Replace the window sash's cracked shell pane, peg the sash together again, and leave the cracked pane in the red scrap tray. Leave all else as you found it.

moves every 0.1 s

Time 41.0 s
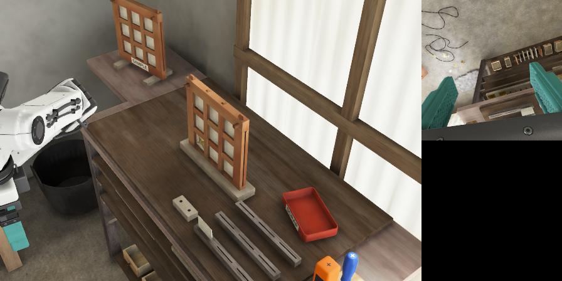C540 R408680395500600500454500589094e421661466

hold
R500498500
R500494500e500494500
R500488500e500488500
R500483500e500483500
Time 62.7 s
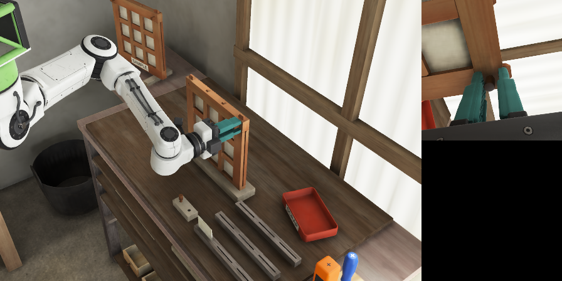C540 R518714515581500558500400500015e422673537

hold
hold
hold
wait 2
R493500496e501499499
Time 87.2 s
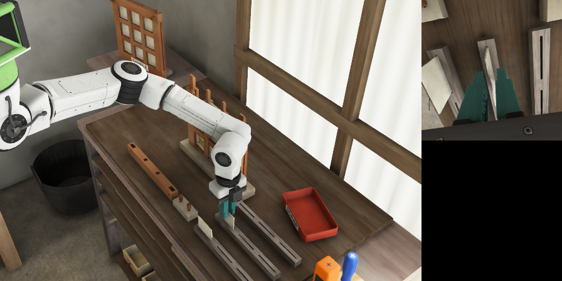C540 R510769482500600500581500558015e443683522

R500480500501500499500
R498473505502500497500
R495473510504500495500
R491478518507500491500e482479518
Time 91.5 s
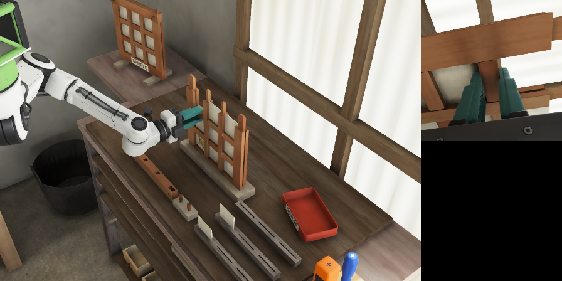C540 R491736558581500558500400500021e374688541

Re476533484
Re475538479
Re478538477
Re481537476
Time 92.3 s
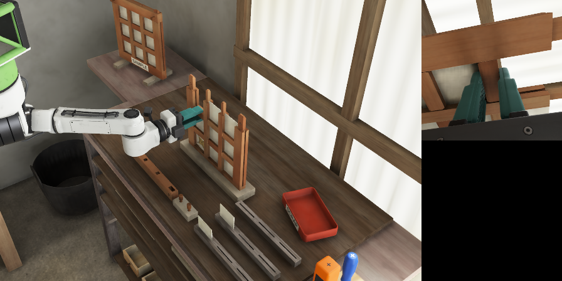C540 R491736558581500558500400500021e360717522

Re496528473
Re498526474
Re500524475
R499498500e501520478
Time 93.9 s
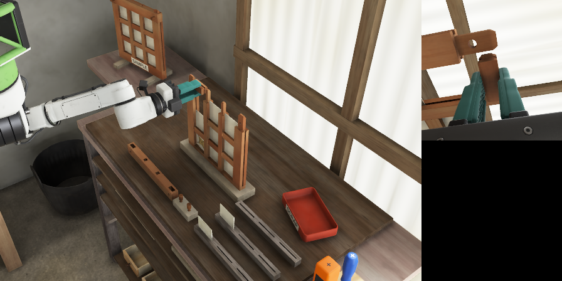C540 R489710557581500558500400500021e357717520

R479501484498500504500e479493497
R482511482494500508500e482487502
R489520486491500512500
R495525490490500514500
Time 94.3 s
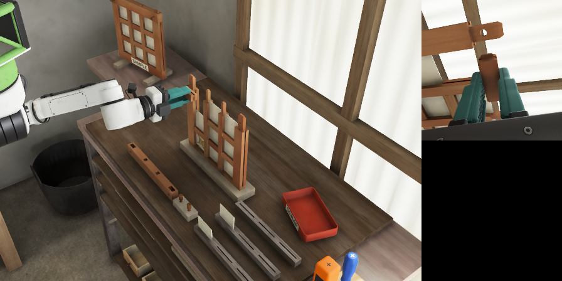C540 R482713550581512558510401507021e350713521

R499527492489501516500
R500527492489500516500
R499526491489500516500
R499526491489500516500
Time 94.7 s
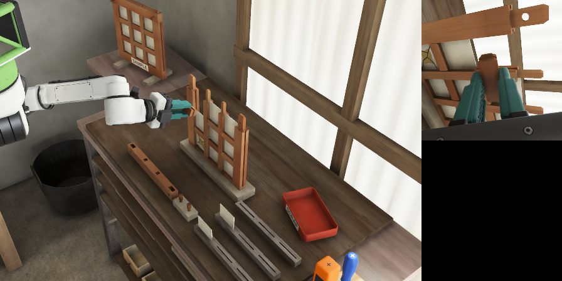C540 R481725546575539553532408522021e354703529

R498526491488500516500
R499526491488500516500
R498525491489500516500
R498525491489500516500
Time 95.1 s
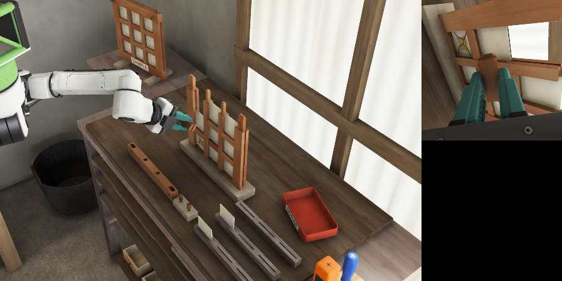C540 R481736543563563545551422536021e362695535

R498525491489500516500
R497525491489500516500
R497525490489500515500
R497524490489500515500
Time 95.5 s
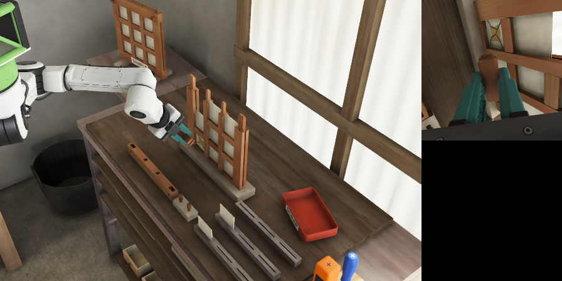C540 R479747539547582533567442547021e371691539

R497524490489500516500
R497524490489500516500
R497523490489500515500e526498502
R496523490489500515500
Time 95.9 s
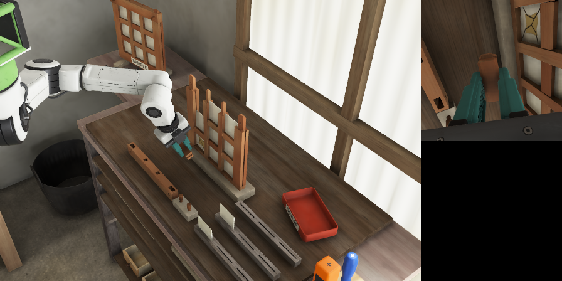C540 R478757535527594519577467555021e382690540

R496522490489500516500
R496524489489500516500
R497527491490500513500
R498530493492500510500
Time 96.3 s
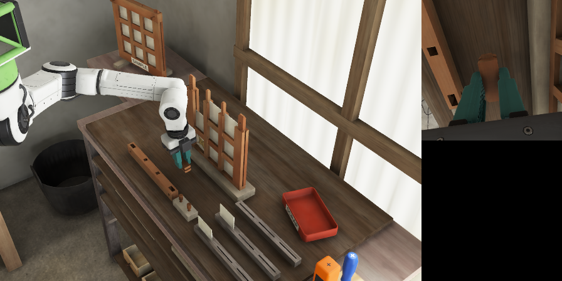C540 R477766531507600505581491558021e393693539

R499528496496500506500
R500524498
R499519500
R499514500
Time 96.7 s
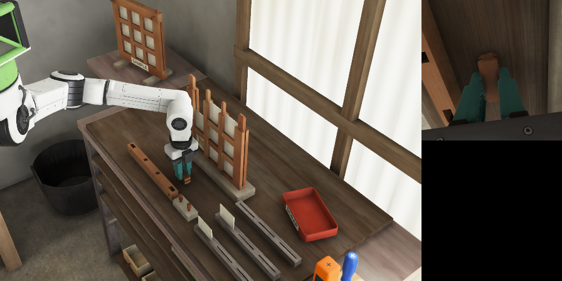C540 R476778530500600500582500558021e396699536

R500508500
hold
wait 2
R500499500500500500513
hold
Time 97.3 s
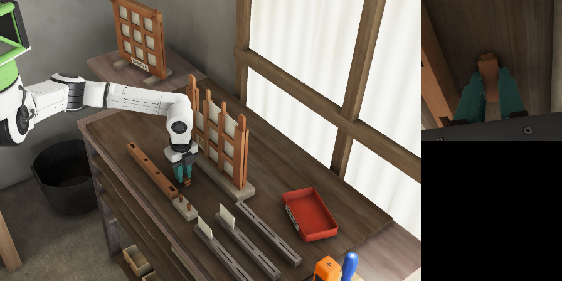C540 R476780530500600500582500558021e397700536

hold
R500500500
hold
hold
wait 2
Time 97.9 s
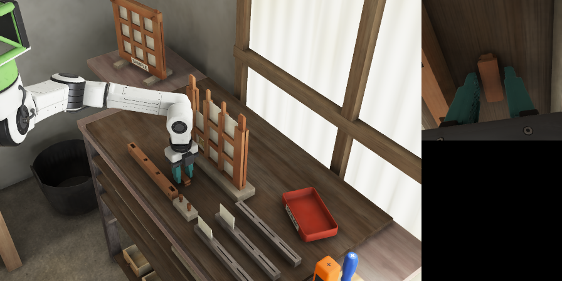C540 R476780530500600500581500558034e397700536

R500491500e500492504
R500480500
R501468503501500499500
R501459506502500497500
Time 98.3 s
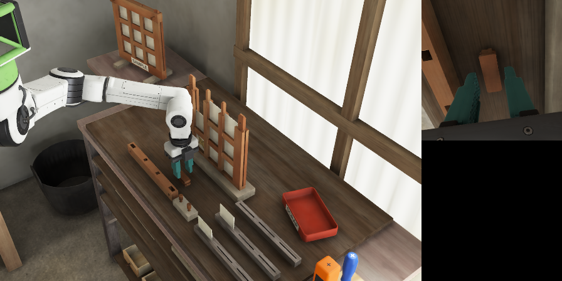C540 R477772530501600501582499558034e396695538

R502453512504500494500
R504450517505500492500e484474510
R505449520506500491500e485473509
R505449521507500490500e484473508
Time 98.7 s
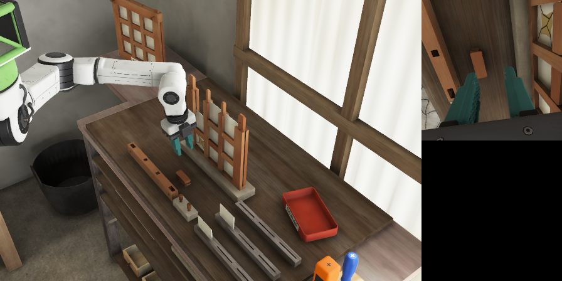C540 R478752537511599508581486557034e390685542

R505449521507500490500
R505449520507500490500
R505450520507500491500
R505452520507500491500
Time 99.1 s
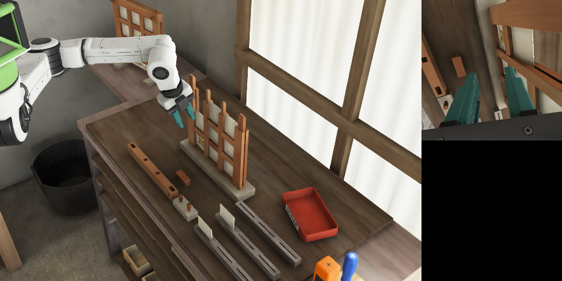C540 R480733544524596517578471555034e383676544

R506462518506500492500e491483502
R507477515504500494500e495490501
R509498513502500496500e501500500
R512515512502500497500
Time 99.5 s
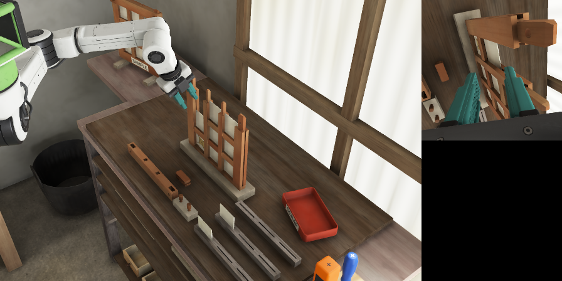C540 R483721552534591524574459553034e381671545

R514530511
R515536511
R514536509
R511531508500500500500
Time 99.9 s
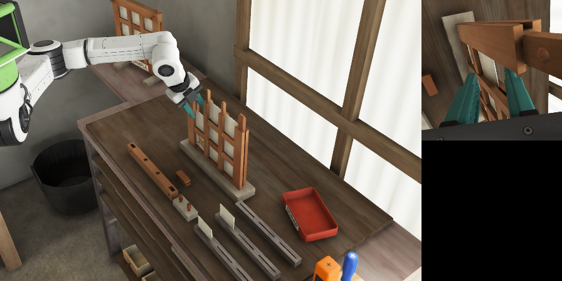C540 R489734557535591524574458552034e386679543

R509524506
R507517505
R504509502
hold
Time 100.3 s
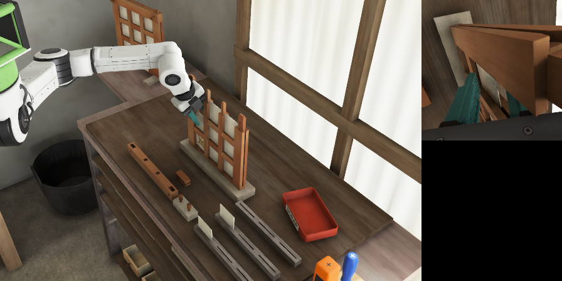C540 R492742559535591524574458552034e389684542

hold
hold
R499499500500500500495
hold
hold
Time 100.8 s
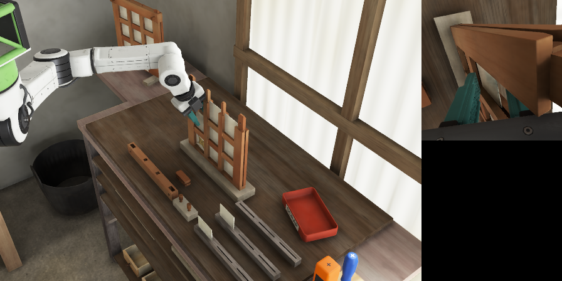C540 R492742559535591524574458552034e389684542

hold
hold
R500500500500500500495
hold
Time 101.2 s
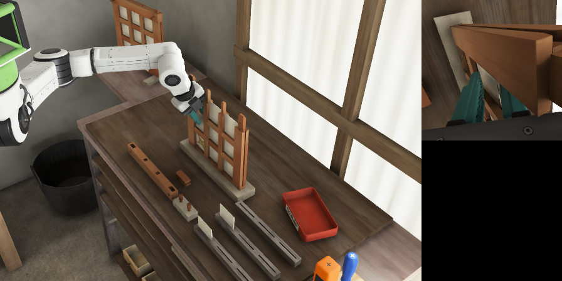C540 R492742559535591524574458552024e389684542

R500500500500500500495
hold
R500499499500500500495
hold
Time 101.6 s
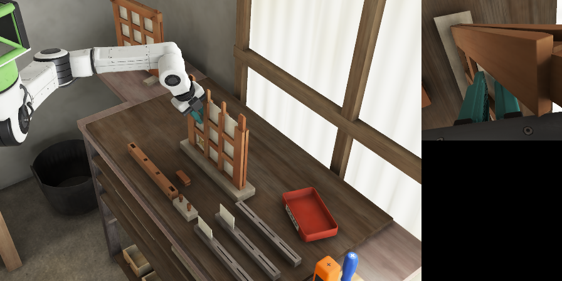C540 R492742559535591524574458552014e389684542

R500499500500500500496
hold
R500500500500500500497
hold
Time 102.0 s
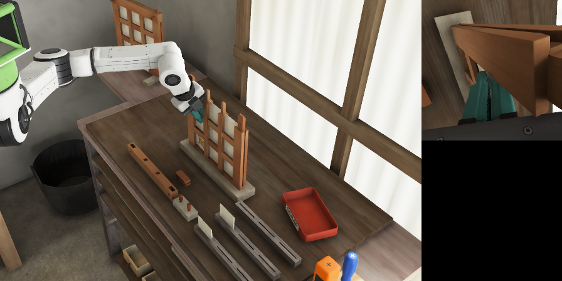C540 R492742559534591524574458552008e389684542

hold
hold
R501500500501500499497
hold
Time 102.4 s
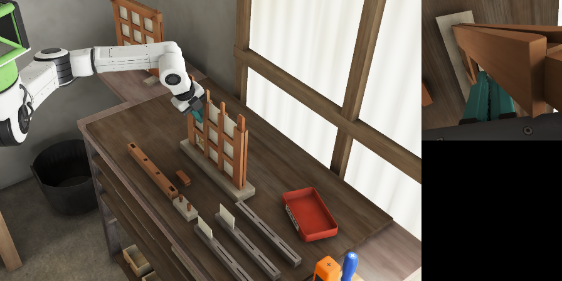C540 R491742558534591524574459553007e389684542

hold
hold
hold
R502491501501500499500e499491502
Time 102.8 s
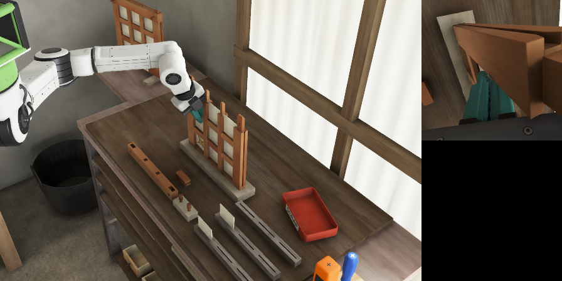C540 R491742558533592523575460553006e389684542

R501480501500500500500
R502466502497500504500
R501460502494500509500
R501461503492500512505
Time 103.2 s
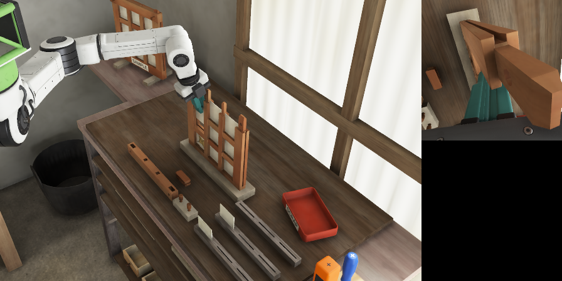C540 R492731558522597515579474556004e395676544

R500468502492500513505
R499473501491500514505
R500473500491500513505
R500467499493500509500
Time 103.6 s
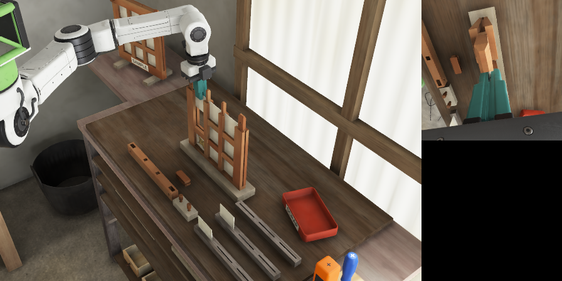C540 R491719558503600501581497558001e407667543

R500460499497500505505e514474498
R499453500e506471498
R499452499e503472499
R493459495e495478500
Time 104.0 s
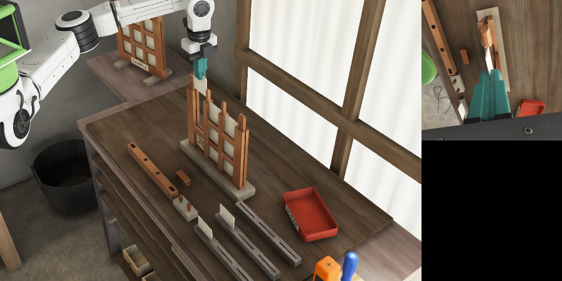C540 R491703558500600500581500558001e411656542

R487469489500500500490
R480485481
R479493473
R489504464
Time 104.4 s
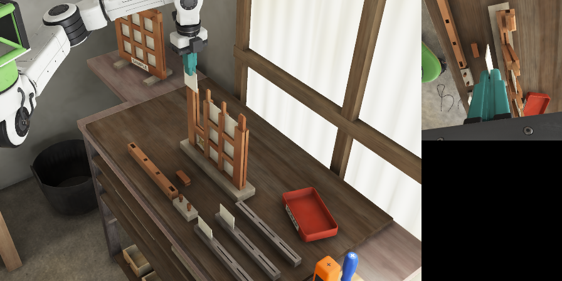C540 R483694549501600500581499558000e403652543

R502510456
R512514450e513507498
R514516448e517508497
R516519449e523511495
